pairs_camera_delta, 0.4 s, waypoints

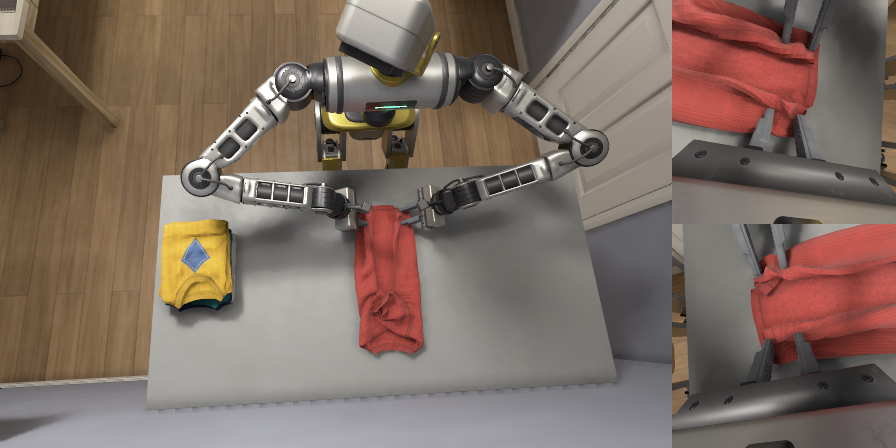R 80 -20 1130, 54 19 82, 5 97 -26, 30. L 205 -24 1137, -60 24 76, -5 -96 26, 29. Base. Camera 1902, 4 -26 -96

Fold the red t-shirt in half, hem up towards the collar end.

R: position x=+1 y=+7 z=+0 rotation rx=+0.1 ry=-0.1 rz=+0.1 grip=-13 | L: position x=+1 y=+7 z=+1 rotation rx=+0.3 ry=+0.3 rz=+0.0 grip=-12
